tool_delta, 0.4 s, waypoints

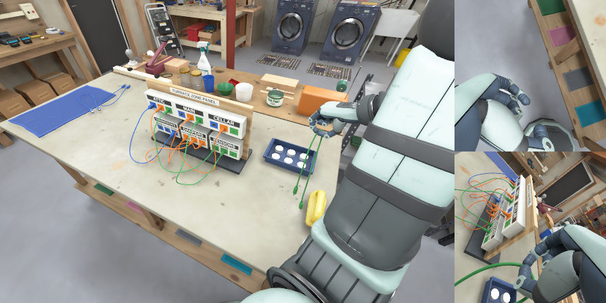R 236 326 385, -16 97 17, -66 -23 72, 0, tips 15 31 91, 16 42 92, 5 38 52, -8 36 47. L -507 336 43, 75 57 32, 65 -72 -24, 20, tips 14 -17 90, 14 -62 91, 5 -37 62, -8 -34 55. Base. Head -37 46. Camera 681, 0 72 70, 100 0 0

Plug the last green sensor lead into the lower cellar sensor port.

R500500499500500502500t501507496i502493495m500500500r500500500 L500500500500500500501t500500500i500500500m500500499r500500500 B500500500 E500500
